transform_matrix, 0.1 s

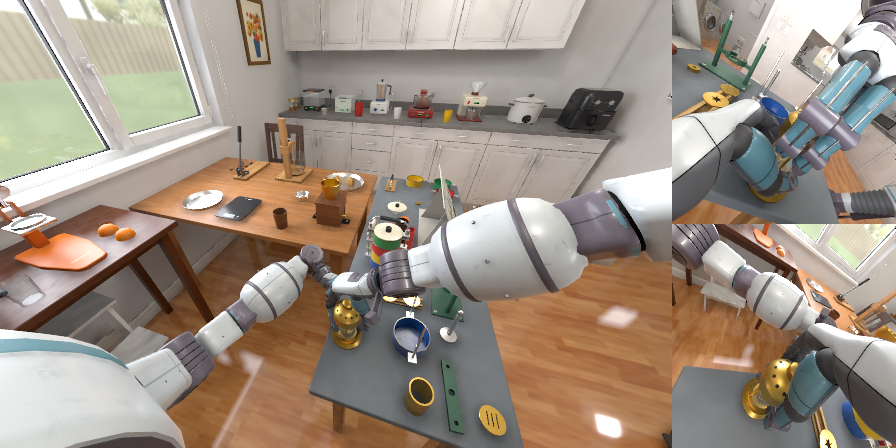R 529 203 123, 1 -1 -100, 19 98 -1, 101, tips 22 -2 153, 29 119 155, 6 118 155. L 533 199 52, -76 -51 -40, -56 83 0, 48, tips 21 -20 153, 29 -88 154, 5 -90 154. Base. Camera 190 43 701, 70 41 -59, 51 -86 0
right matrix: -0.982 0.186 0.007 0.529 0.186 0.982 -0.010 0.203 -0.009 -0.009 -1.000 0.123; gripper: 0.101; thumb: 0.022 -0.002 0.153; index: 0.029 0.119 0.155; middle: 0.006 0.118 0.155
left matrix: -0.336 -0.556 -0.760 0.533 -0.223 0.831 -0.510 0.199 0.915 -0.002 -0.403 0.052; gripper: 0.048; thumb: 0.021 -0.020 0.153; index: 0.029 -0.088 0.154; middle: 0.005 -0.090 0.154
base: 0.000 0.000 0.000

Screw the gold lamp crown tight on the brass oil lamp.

right matrix: -1.000 -0.020 0.006 0.531 -0.020 1.000 -0.004 0.204 -0.006 -0.004 -1.000 0.124; thumb: 0.022 -0.003 0.153; middle: 0.006 0.119 0.155
left matrix: -0.337 -0.557 -0.759 0.533 -0.223 0.831 -0.510 0.200 0.915 -0.002 -0.404 0.052; gripper: 0.034; thumb: 0.023 -0.051 0.146; index: 0.029 -0.069 0.149; middle: 0.006 -0.079 0.151
